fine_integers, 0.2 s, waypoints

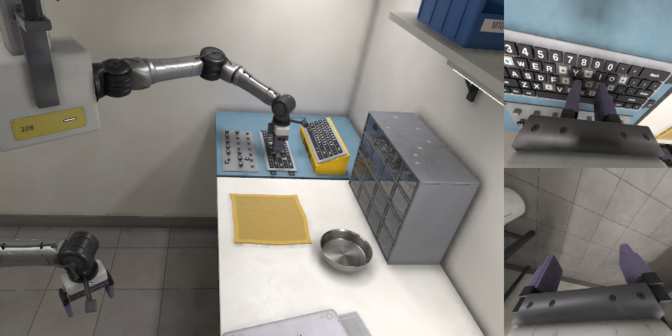R 561 -84 695, 0 0 -100, 0 -100 0, 94. L 321 757 789, 0 0 -100, 84 -54 0, 24. Camera 1301 -225 1591, -63 55 -55, 61 79 9
56121,-8401,69541,-31413,12,-6,9400,32091,75696,78894,-27518,-15124,5,2406

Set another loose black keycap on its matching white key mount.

56075,-8350,69494,-31415,10,-3,9400,30167,71513,79294,-27560,-15130,-32,2406
